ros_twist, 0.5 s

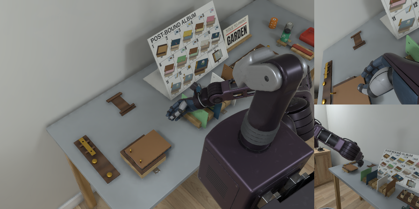R 455 -76 936, -7 90 -42, 81 -20 -55, 14, tips 13 26 104, 18 52 105, 3 52 105, -10 53 102, -23 55 92. Base. Camera -155 359 1895, 55 -34 -77, -53 -85 0

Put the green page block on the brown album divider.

twist: {linear: {x: -0.078, y: -0.057, z: 0.037}, angular: {x: 0.22, y: -0.44, z: -0.49}}
gripper: {position: 0.014}
thumb: {thumb_x: 0.000, thumb_y: 0.000, thumb_z: 0.000}
index: {index_x: 0.000, index_y: 0.000, index_z: 0.000}
middle: {middle_x: 0.000, middle_y: 0.000, middle_z: 0.000}
ring: {ring_x: 0.000, ring_y: 0.000, ring_z: 0.000}
little: {little_x: 0.000, little_y: 0.000, little_z: 0.000}
cmd_vel: {linear: {x: 0.000, y: 0.000}, angular: {z: 0.000}}
